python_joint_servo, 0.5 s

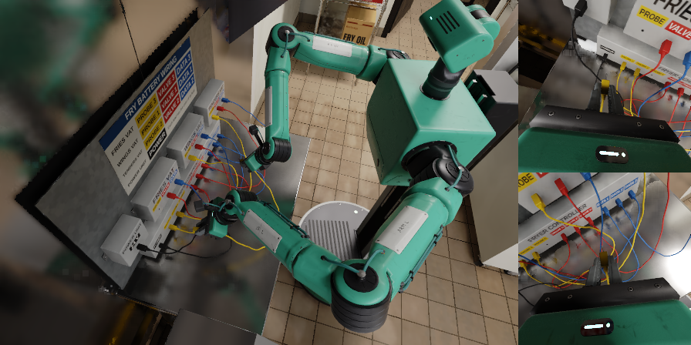R joints 101 4 -116 101 -110 90 -42, 575 -5 190, 48 -38 -79, -62 -78 0, 14. L joints 101 48 -119 103 54 -50 73, 703 275 195, 61 -1 -79, -1 -100 1, 14. Torso joints 640. Base. Camera 558 693 1043, -3 -61 -79, -100 -2 5
right.servo_j([1.769, 0.068, -2.027, 1.754, -1.926, 1.572, -0.741])
right.gripper.move(0.014)
left.servo_j([1.770, 0.842, -2.074, 1.804, 0.942, -0.874, 1.274])
left.gripper.move(0.014)
torso.move(0.640)
base.move(0.000, 0.000, 0.000)

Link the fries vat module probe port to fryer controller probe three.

right.servo_j([1.759, -0.022, -2.017, 1.542, -2.009, 1.374, -1.091])
right.gripper.move(0.000)
left.servo_j([1.768, 0.722, -2.053, 1.566, 1.238, -0.689, 0.816])
left.gripper.move(0.000)
